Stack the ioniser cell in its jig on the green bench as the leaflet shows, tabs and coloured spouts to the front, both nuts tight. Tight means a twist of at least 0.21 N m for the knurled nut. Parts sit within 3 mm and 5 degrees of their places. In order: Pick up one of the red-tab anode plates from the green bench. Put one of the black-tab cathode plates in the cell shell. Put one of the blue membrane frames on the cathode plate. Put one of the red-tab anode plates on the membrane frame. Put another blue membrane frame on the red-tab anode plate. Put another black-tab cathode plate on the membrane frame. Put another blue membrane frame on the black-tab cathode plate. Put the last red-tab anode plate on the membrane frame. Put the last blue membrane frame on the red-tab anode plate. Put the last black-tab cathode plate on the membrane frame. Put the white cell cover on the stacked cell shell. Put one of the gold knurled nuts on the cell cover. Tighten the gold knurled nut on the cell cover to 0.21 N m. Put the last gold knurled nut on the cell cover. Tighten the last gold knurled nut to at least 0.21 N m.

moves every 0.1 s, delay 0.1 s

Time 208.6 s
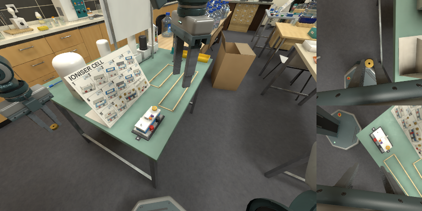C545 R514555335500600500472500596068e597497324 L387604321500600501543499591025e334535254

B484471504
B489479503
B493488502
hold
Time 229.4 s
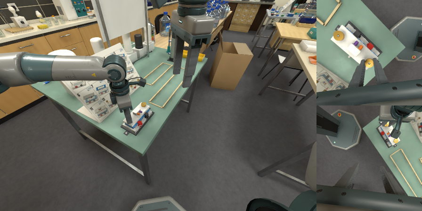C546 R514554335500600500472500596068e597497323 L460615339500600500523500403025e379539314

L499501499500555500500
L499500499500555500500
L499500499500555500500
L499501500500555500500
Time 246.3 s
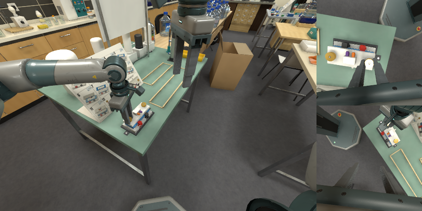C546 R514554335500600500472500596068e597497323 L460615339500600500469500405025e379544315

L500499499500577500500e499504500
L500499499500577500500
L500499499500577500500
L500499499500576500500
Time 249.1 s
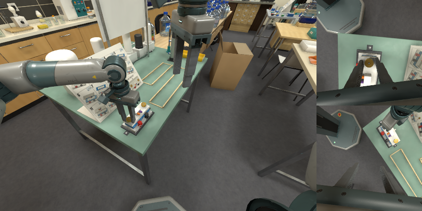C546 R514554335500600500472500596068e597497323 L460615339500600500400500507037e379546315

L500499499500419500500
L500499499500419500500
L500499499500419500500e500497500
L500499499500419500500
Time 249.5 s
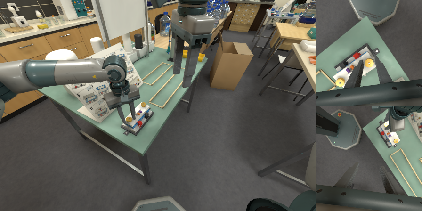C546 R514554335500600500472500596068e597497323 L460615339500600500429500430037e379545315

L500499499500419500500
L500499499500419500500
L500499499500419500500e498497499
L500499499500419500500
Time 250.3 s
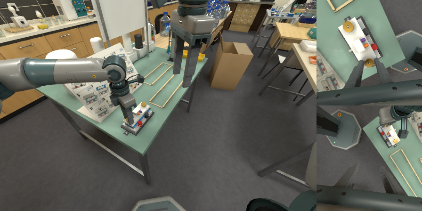C546 R514554335500600500472500596068e597497323 L460615339500600500578500437037e379543315

L500499499500419500500
L500499499500419500500
L500499499500419500500
L500499499500419500500
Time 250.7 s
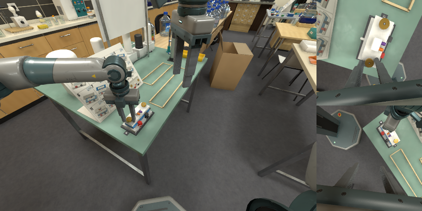C546 R514554335500600500472500596068e597497323 L460615339500600500600500506037e379542314

L500499499500419500500e501495500
L500499499500422500500
L500499499500440500500
hold
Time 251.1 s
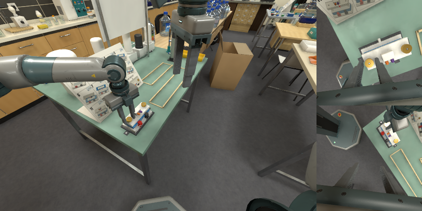C546 R514554335500600500472500596068e597497323 L460615339500600500562500578037e379540314

L500499499500483500500
hold
hold
hold
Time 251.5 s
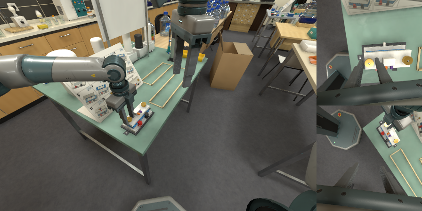C546 R514554335500600500472500596068e597497323 L460615339500600500543500590037e379540314

hold
L500499499500500500463
hold
hold
hold
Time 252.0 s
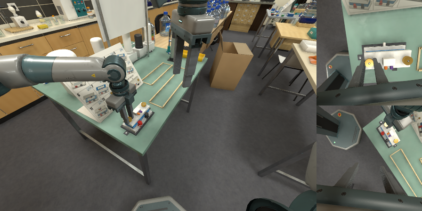C546 R514554335500600500472500596068e597497323 L460615339500600500543500590025e379540314

L500499499500502500500
L500499499500519500500
L500499499500539500500
L500499499500556500500
L500499499500565500500e501504501
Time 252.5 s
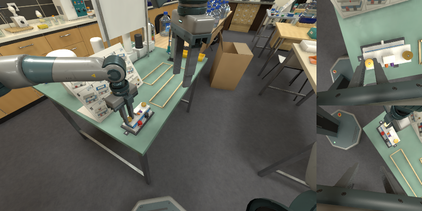C546 R514554335500600500472500596068e597497323 L460615339500600500568500574025e379541314

L500499499500568500500
L500499499500569500500
L500499499501570500500
L500499499501570500500e499504500
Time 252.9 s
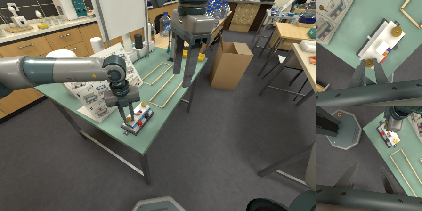C546 R514554335500600500472500596068e597497323 L460615339500600500598500521025e379541314

L500499499501570500500
L500499499500570500500
L500499499500571500500
L499499499500571500500e500502500
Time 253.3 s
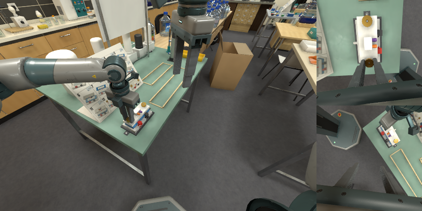C546 R514554335500600500472500596068e597497323 L460615339500600500582500442025e379543315

L499499499500571500500
L499499499500569500500
L499499499500560500500
L499499499500549500500
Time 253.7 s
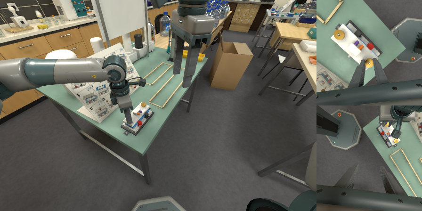C546 R514554335500600500472500596068e597497323 L460615339500600500524500403025e379544315

L499499499500540500500
L499499499500534500500
L499499499500527500500
L499499499500520500500
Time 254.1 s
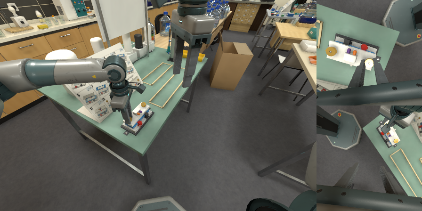C546 R514554335500600500472500596068e597497323 L460615339500600500485500401025e379545315

L499499499500515500500
L499499499500512500500
L499499499500511500500
L499499499500510500500e500499500
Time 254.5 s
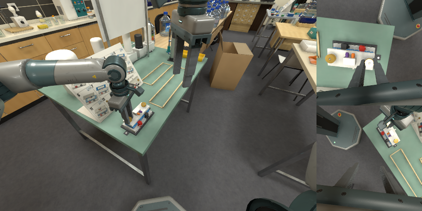C546 R514554335500600500472500596068e597497323 L460615339500600500472500404025e379545315

L499499499500510500500
L499499499500511500500
L499499499500511500500
L499499499500511500500
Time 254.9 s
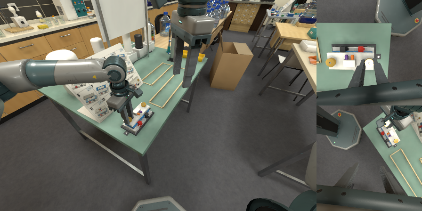C546 R514555335500600500472500596068e597497323 L460615339500600500462500407025e379545315

L499499499500510500500
L499499499500510500500
L499499499500510500500
L499499499500511500500
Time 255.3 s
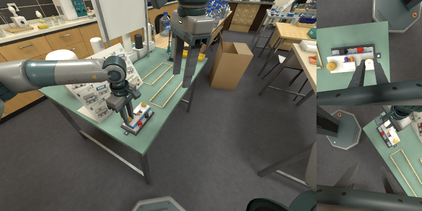C546 R514555335500600500472500596068e597497323 L460615339500600500453500412025e379545315

L499499499500511500500
L499499499500511500500
L499499499500511500500
L499499499500511500500
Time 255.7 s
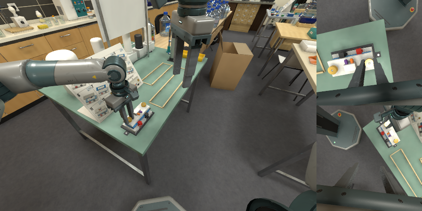C546 R514555335500600500472500596068e597497323 L460615339500600500443500418025e379545315

L499499499500511500500
L499499499500510500500
L499499499500510500500
L499499499500510500500
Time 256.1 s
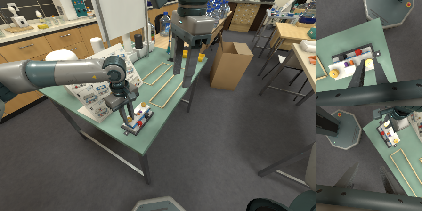C546 R514555335500600500472500596068e597497323 L460615339500600500434500425025e379546315

L499499499501511500500
L499499499501512500500
L499499499501517500500
L500499499500500500500
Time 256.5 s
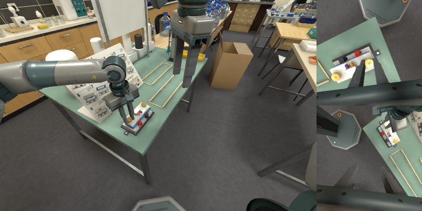C546 R514555335500600500472500596068e597497323 L460615339500600500427500432025e378546315

hold
hold
hold
hold
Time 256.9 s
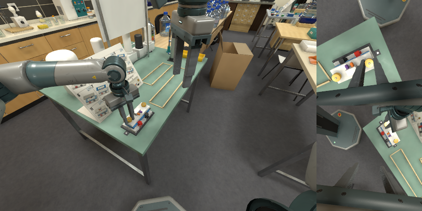C546 R514555335500600500472500596068e597497323 L460615339500600500427500432025e379546315

L500499499500500500500
L500499499500507500500
L500499499500513500500
L500499499500514500500
hold
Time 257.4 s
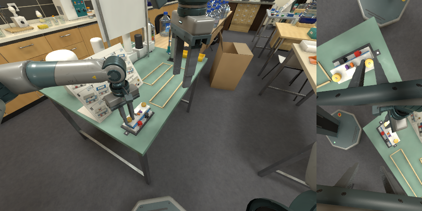C546 R514555335500600500472500596068e597497323 L460615339500600500423500436025e379546315

hold
hold
hold
hold
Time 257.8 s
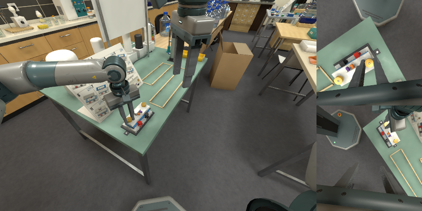C546 R514555335500600500472500596068e597497323 L460615339500600500420500441025e379546315

L500499499500508500500
L500499499500515500500
L500499499500520500500
L500499499500523500500
L500499499500523500500
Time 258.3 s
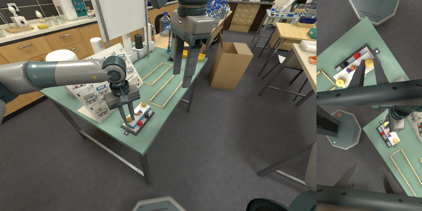C546 R514555335500600500472500596068e597497323 L460615339500600500412500452025e379547315

L500499499500523500500
L500499499500517500500
hold
hold
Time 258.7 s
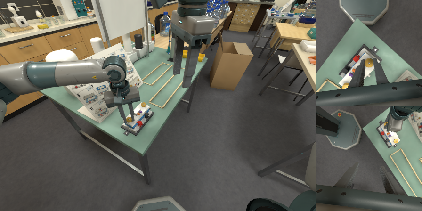C546 R514555335500600500472500596068e597497323 L460615339500600500404500471025e379547315

hold
hold
hold
L500499499501502500511
hold
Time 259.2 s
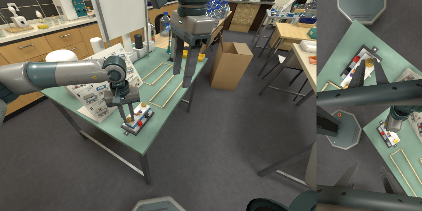C546 R514555335500600500472500596068e597497323 L460615339500600500404500473025e379547315

hold
L500499499500500500500
L499494499
L499484499e499489499
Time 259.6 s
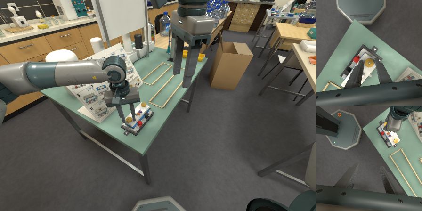C546 R514555335500600500472500596068e597497323 L460615339500600500403500474036e379547315

L498469499e499480498
L495453498e496470495
L490441498
L483433497
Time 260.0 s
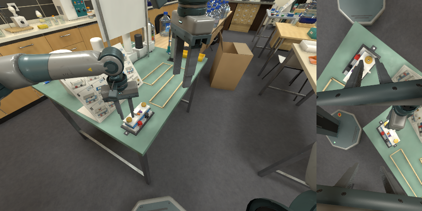C546 R514555335500600500472500596068e597497323 L459604339500600500404500474036e378539313

L477430496
L472429495
L469429495
L467429495e483465477
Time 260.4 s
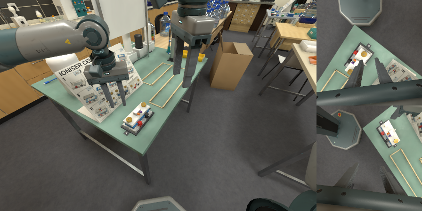C546 R514555335500600500472500596068e597497323 L452586338500600500404500474036e374531310

L468431495e484458473
L468434494e486455471
L472441495e489458472
L477452495e492463475
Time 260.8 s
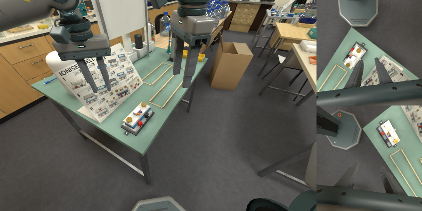C546 R514555335500600500472500596068e597497323 L443565337501600500404501474036e369519302

L485467497e496472482
L492481498e499482489
L496491499
hold
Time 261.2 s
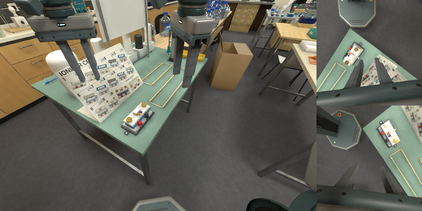C546 R514555335500600500472500596068e597497323 L438555336500600500404500474036e367508294

hold
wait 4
L501499498
hold
hold
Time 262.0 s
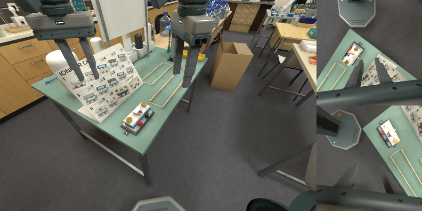C546 R514554335500600500472500596068e597497323 L438555336500600500404500474036e367508294

L501499499
hold
hold
hold
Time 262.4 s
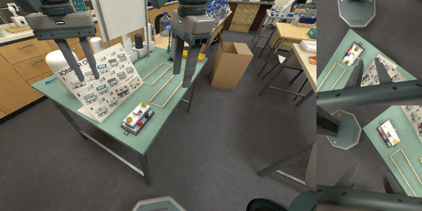C546 R514554335500600500472500596068e597497323 L438555336500600500404500474036e367508294

hold
hold
hold
hold
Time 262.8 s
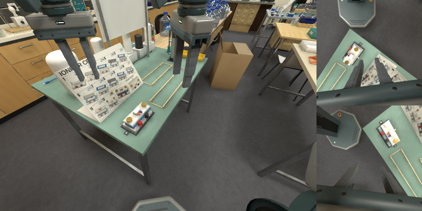C546 R514554335500600500472500596068e597497323 L438555336500600500404500474036e367508294

done
